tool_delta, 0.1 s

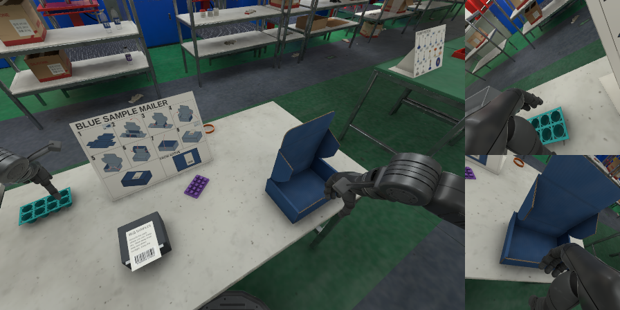R 285 482 270, 2 99 -17, -9 17 98, 46, tips 15 16 124, 21 78 125, 4 78 126, -12 78 122, -27 79 109. L -589 528 361, 2 100 -2, 75 -3 -66, 96, tips 15 11 123, 21 -102 125, 4 -105 125, -12 -106 121, -28 -104 103. Base. Head 0 46. Camera 1444, 0 72 69, 100 0 0

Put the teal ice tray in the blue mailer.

R500500500500500500499t501500500i500501500m500500500r500500500l500500500 L471453505502500485499t500500500i500497499m500501500r500500500l500500500 B500500500
